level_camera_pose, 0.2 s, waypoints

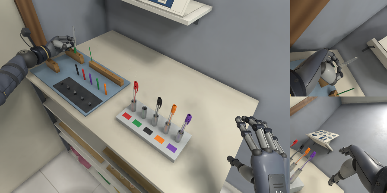R 258 373 216, -7 42 90, -3 -91 42, 96, tips 15 -12 123, 21 106 124, 4 106 125, -13 107 122, -28 104 102. L -291 438 748, 94 4 34, 34 -8 -94, 0, tips 18 -35 107, 19 -53 108, 7 -44 64, -10 -42 58, -22 -41 52. Base. Camera 553, 6 72 69, 100 -8 0
R564593304493542590497409542096t500500500i500500500m500500500r500500500l500500500 L427610437594504534534492406000t500500500i500500500m500500500r500500500l500500500 B500500500

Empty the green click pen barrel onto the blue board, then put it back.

L427610437594502534534492406001t500496499i501503498m500500501r500501501l501501501
